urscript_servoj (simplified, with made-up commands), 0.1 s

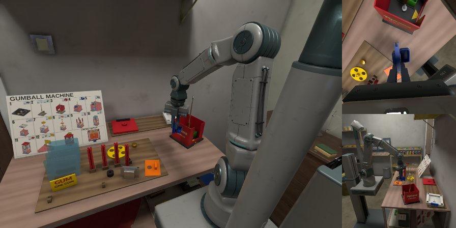R joints 29 11 33 120 -7 51 -127, 454 5 186, 0 0 -100, -71 -71 0, 10. Torso joints 482. Base. Camera -167 377 615, 78 -43 -45, -44 -89 9
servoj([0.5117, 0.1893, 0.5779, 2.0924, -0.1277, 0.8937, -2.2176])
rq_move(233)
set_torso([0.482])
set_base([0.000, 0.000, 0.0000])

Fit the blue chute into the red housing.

servoj([0.6134, 0.1296, 0.5009, 2.1237, -0.0743, 0.9056, -2.2194])
rq_move(254)
set_base([0.000, 0.000, -0.0001])
